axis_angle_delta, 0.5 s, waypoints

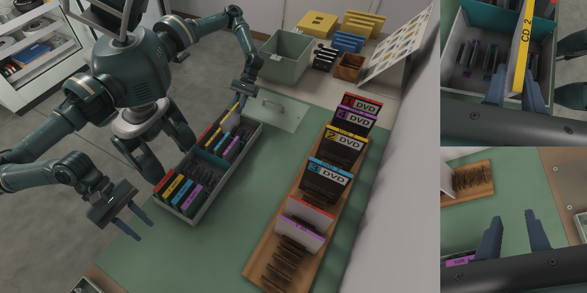R 482 -418 293, 71 0 -71, 0 -100 0, 31. L 353 194 104, 2 -71 -70, -100 -3 0, 20. Base. Camera 795 -466 892, -39 47 -79, 82 57 -7

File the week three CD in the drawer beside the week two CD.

right position: 0.0 0.0 0.0
left position: 0.6 2.8 4.5; rotation: -0.01 -0.02 1.00 2.0
base: 0.0 0.0 0.0
